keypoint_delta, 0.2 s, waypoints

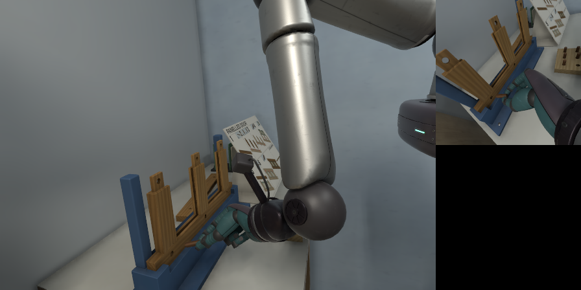R -53 272 407, -82 57 4, 12 9 99, 0, tips 15 37 124, 16 57 126, 6 45 65, -10 42 58, -22 41 53. Base. Camera 377, -2 21 98, 100 9 0

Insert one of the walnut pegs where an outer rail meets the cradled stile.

R496520480490481523496486521t501509497i501492497m500500500r500500500l501500500
